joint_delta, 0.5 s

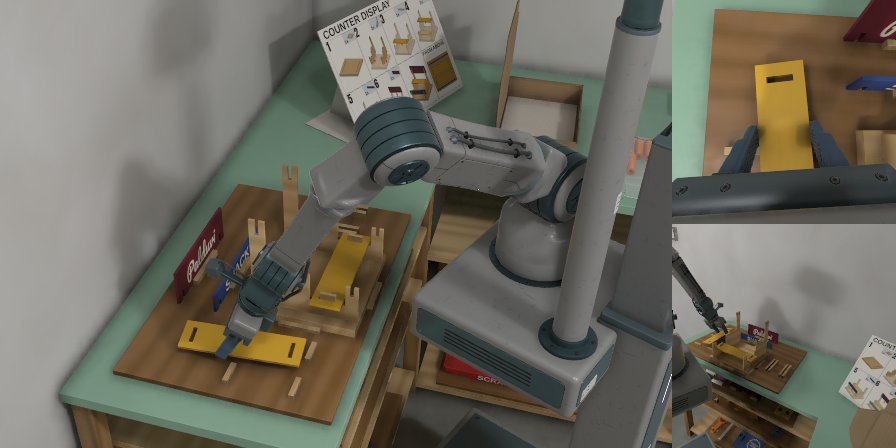R joints -79 55 -32 114 137 7 -102, 437 384 51, 46 13 -88, 46 -88 11, 57. Torso joints 562. Base. Camera -426 1151 1170, 50 -62 -61, -77 -63 1

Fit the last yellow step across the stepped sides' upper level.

R669299640581286482396490 B500500500
